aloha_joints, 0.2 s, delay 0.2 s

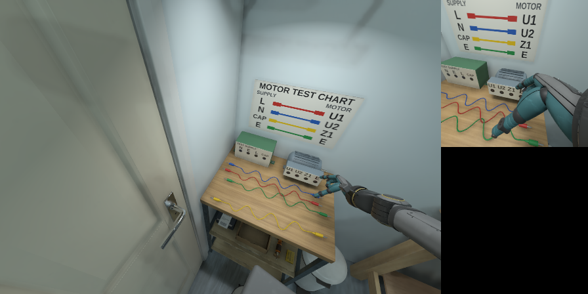R joints 60 24 61 120 58 19 -46, 508 100 170, 0 64 -76, 100 0 0, 60, tips 13 -11 103, 13 87 104, 5 37 63. Torso joints 572. Base. Head 35 43. Camera 8 204 700, 60 42 -69, 57 -82 0
[1.040, 0.416, 1.056, 2.087, 1.015, 0.337, -0.797, 0.74, 0.013, -0.011, 0.103, 0.013, 0.087, 0.104, 0.005, 0.037, 0.063, 0.572, 0.000, 0.000, 0.000, 0.607, 0.756]

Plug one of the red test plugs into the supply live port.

[1.040, 0.415, 1.056, 2.086, 1.014, 0.337, -0.797, 0.74, 0.013, -0.010, 0.103, 0.012, 0.089, 0.104, 0.005, 0.037, 0.062, 0.572, -0.017, 0.098, 0.104, 0.607, 0.756]
